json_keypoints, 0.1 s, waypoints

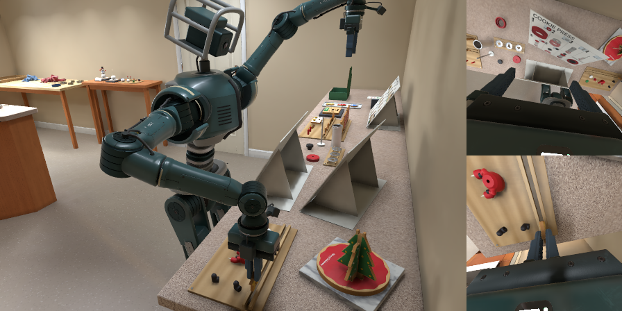R 390 -455 962, 0 -1 -100, 100 -1 0, 8. L 489 260 1408, 0 0 -100, 0 -100 0, 110. Base. Camera 617 -1005 1522, -40 83 -39, 90 42 -4
{"right": {"points": [390.4, -453.9, 1082.2, 376.5, -454.6, 962.2, 404.5, -454.8, 962.2]}, "left": {"points": [489.3, 260.1, 1528.3, 489.4, 195.0, 1408.4, 489.3, 325.0, 1408.3]}, "base": [0.0, 0.0, 0.000]}

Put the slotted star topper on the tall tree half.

{"right": {"points": [415.5, -442.8, 1112.1, 401.5, -442.9, 992.1, 429.4, -442.9, 992.1]}, "left": {"points": [489.5, 260.0, 1527.5, 489.7, 194.9, 1407.5, 489.5, 324.9, 1407.5]}, "base": [-0.1, 0.2, 0.000]}
